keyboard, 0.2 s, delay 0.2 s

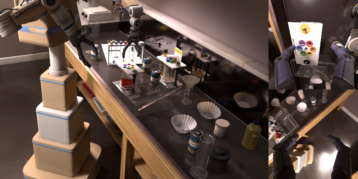R -154 573 1243, 57 82 2, -23 19 -96, 84, tips 0 -51 146, 0 50 146. L 34 829 1886, -7 99 -7, 83 10 55, 105, tips 0 60 146, 0 -61 147. Base. Camera 1059, 3 50 86, 100 -7 0

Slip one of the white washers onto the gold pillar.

L> d9 r20 w52 k6 q5 x26 thumb 0 -6 0 index 0 7 -2
